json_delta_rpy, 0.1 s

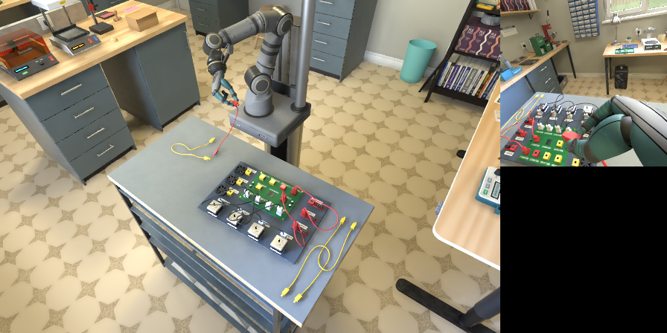R 373 139 1149, -13 77 -63, 98 -1 -21, 3, tips 16 29 105, 13 51 105, 5 38 53. Base. Camera 1003 756 1758, -51 -45 -73, -62 78 -5

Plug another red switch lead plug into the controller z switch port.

{"arm": {"position": {"x": 0.9, "y": 6.9, "z": -8.4}, "rotation": {"roll": -1.5, "pitch": -0.5, "yaw": 3.5}, "grip": 0.00, "index": {"index_x": 0.9, "index_y": -1.1, "index_z": -0.1}}}
